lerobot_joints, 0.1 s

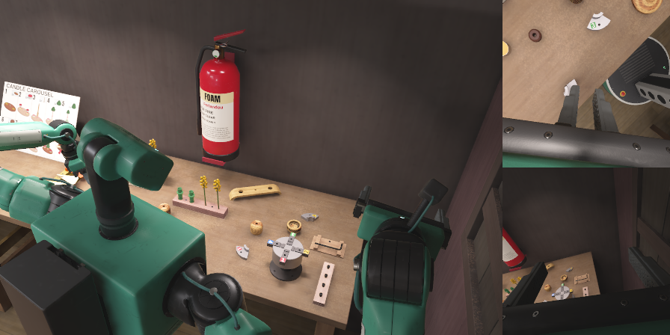R joints 103 112 -27 117 -61 81 15, 252 -501 640, 95 20 -25, 19 -98 -7, 110. L joints 51 124 -57 135 -63 62 -29, 300 461 217, 16 -25 -95, -65 -75 9, 19. Torso joints 658. Base. Camera -334 -578 1085, 68 44 -58, 56 -83 3
{"right_j1.pos": 102.9, "right_j2.pos": 111.6, "right_j3.pos": -26.7, "right_j4.pos": 116.9, "right_j5.pos": -60.6, "right_j6.pos": 81.1, "right_j7.pos": 15.4, "right_grip.pos": 100, "left_j1.pos": 51.3, "left_j2.pos": 123.6, "left_j3.pos": -57.3, "left_j4.pos": 135.2, "left_j5.pos": -63.2, "left_j6.pos": 62.4, "left_j7.pos": -29.0, "left_grip.pos": 17, "t1.pos": 658.1, "forward.pos": 0.0, "left.pos": 0.0, "turn_left.pos": 0.0}

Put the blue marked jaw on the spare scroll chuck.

{"right_j1.pos": 102.9, "right_j2.pos": 111.6, "right_j3.pos": -26.7, "right_j4.pos": 116.9, "right_j5.pos": -60.7, "right_j6.pos": 81.1, "right_j7.pos": 15.4, "right_grip.pos": 100, "left_j1.pos": 45.2, "left_j2.pos": 121.5, "left_j3.pos": -60.9, "left_j4.pos": 135.5, "left_j5.pos": -73.6, "left_j6.pos": 58.7, "left_j7.pos": -24.6, "left_grip.pos": 17, "t1.pos": 658.1, "forward.pos": 0.0, "left.pos": 0.0, "turn_left.pos": 0.0}
